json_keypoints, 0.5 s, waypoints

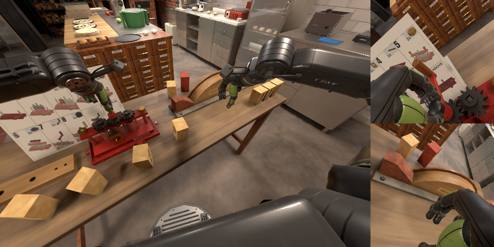R 440 -266 1007, 0 0 -100, 100 0 0, 38, tips 15 20 125, 24 73 125, 7 73 125, -10 40 66, -22 39 59. L 520 188 998, 0 0 -100, -94 -33 0, 15, tips 16 -30 124, 24 -61 125, 6 -59 125, -10 -43 56, -22 -42 51. Base. Camera 98 -19 1318, 64 -15 -76, -23 -97 0
{"right": {"points": [440.1, -266.3, 1126.9, 411.2, -266.3, 1006.9, 468.9, -266.2, 1006.9], "thumb": [15.1, 20.4, 124.7], "index": [23.7, 73.0, 125.2], "middle": [6.5, 73.2, 124.8], "ring": [-10.0, 40.2, 66.0], "little": [-21.7, 39.0, 59.4]}, "left": {"points": [519.7, 188.1, 1117.6, 503.3, 182.3, 997.6, 536.3, 193.9, 997.6], "thumb": [15.5, -29.7, 124.0], "index": [23.7, -60.8, 125.0], "middle": [5.9, -58.5, 125.1], "ring": [-9.9, -43.4, 55.9], "little": [-21.9, -41.8, 50.9]}, "base": [0.0, 0.0, 0.000]}

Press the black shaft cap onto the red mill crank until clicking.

{"right": {"points": [440.1, -266.4, 1126.8, 411.1, -266.5, 1006.9, 468.9, -266.3, 1006.8], "thumb": [15.2, 20.3, 123.8], "index": [23.7, 73.2, 125.2], "middle": [6.2, 72.3, 124.4], "ring": [-10.0, 40.4, 66.0], "little": [-21.5, 39.1, 59.5]}, "left": {"points": [514.8, 192.0, 1110.8, 510.5, 187.6, 990.6, 529.5, 194.3, 991.3], "thumb": [16.5, -45.5, 119.1], "index": [22.2, -52.9, 122.2], "middle": [5.6, -49.9, 121.4], "ring": [-10.3, -43.7, 55.4], "little": [-21.5, -41.7, 50.9]}}
